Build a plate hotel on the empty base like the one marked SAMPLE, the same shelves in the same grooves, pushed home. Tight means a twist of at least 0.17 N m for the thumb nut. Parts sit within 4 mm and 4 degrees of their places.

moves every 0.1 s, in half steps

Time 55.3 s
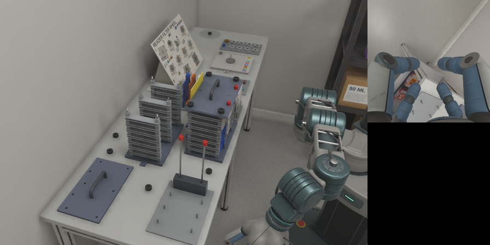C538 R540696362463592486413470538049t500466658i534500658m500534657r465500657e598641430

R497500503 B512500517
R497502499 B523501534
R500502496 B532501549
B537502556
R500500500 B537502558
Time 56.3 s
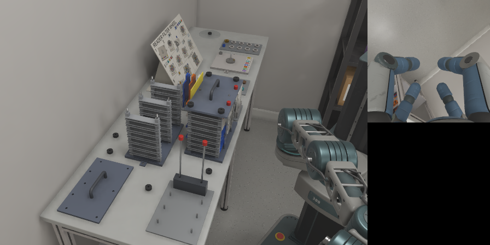C538 R553696318468592477406470514049t500466658i534500658m500534657r465500657e591641398

B503500484
B506500475
R498502501 B509500467
B511500459
R498500501 B513500451
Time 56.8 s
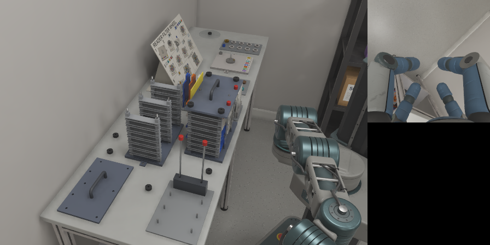C538 R537696325465592480408470524049t500466658i534500658m500534657r465500657e583641402

B515499444
R496500502 B517499439
B518499434
B519499429
B520499425
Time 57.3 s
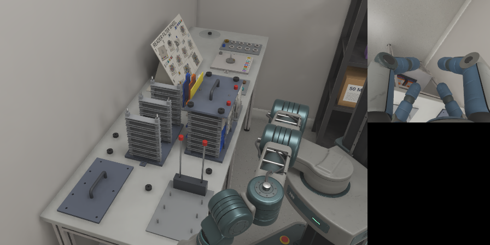C538 R497696352461592490417470548049t500466658i534500658m500534657r465500657e564641412

B521498422
B522498419
R499500503 B522498419
B522498421
B522498422
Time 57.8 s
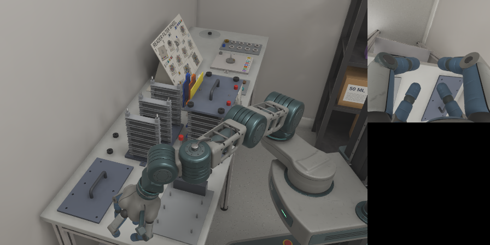C538 R462696395460592503436470571049t500466658i534500658m500534657r465500657e544641431

B521498424
B520498426
B519498431
B518499436
R501498497 B517499442
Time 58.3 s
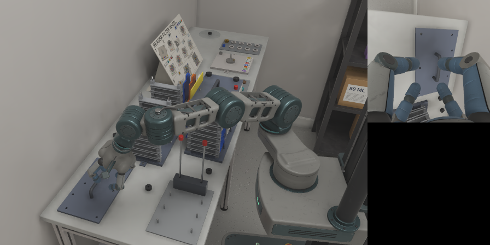C538 R443696440463592513457470585049t500466658i534500658m500534657r465500657e532641453

R501498497 B515499447
B513499453
B511499461
B508499469
R501500497 B506499477
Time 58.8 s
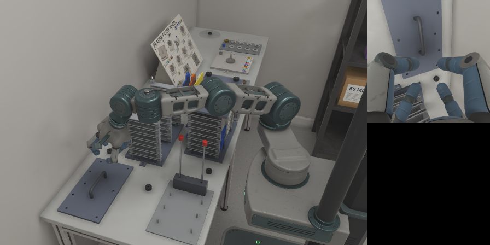C538 R438696467465592519471470591049t500466658i534500658m500534657r465500657e528641467

B504499486
R498500496 B502499494
hold
hold
R501500502
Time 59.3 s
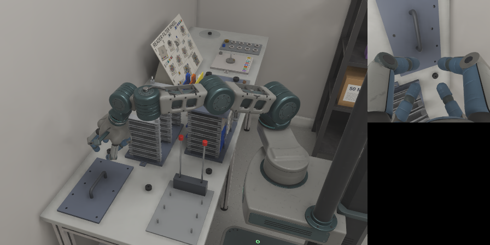C538 R438696470465592519473470592049t500466658i534500658m500534657r465500657e527641469

hold
hold
R494512492516492497500 B500500500
R491522484533484494500
R491522480551474493500
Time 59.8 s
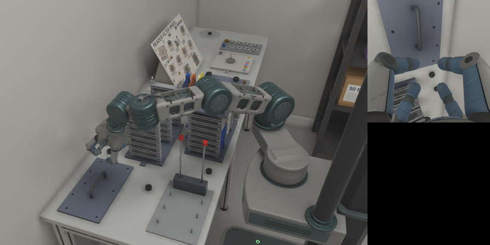C538 R437699468466589530465458584049t500466658i534500658m500534657r465500657e524639465

R496512486563466494500
R498510490554454498500
R492514492531444502500
R490516498503446503500
R486518493477458503500
